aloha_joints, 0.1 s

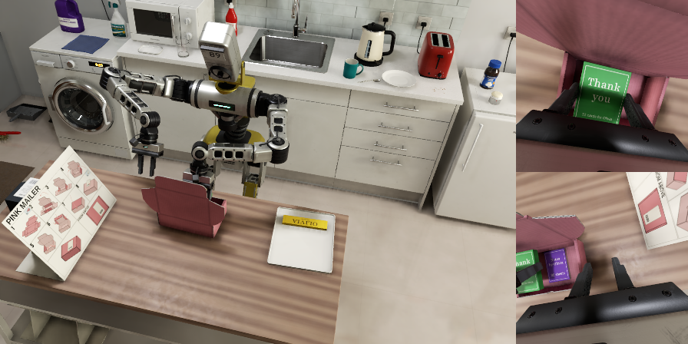R joints 125 47 -118 115 -93 68 66, 480 -190 186, 43 0 -91, 1 -100 0, 36. L joints 90 18 -87 91 -107 87 72, 509 30 118, 31 0 -95, -1 -100 -1, 78. Torso joints 430. Base. Camera 1682 557 1373, -73 -18 -65, -26 96 3
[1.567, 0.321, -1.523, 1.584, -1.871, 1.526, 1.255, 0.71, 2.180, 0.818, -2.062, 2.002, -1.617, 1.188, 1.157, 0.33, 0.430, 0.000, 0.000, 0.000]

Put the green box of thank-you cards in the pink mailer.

[1.535, 0.249, -1.545, 1.525, -1.908, 1.494, 1.276, 0.66, 2.180, 0.819, -2.062, 2.002, -1.617, 1.187, 1.156, 0.33, 0.430, 0.000, 0.000, 0.000]
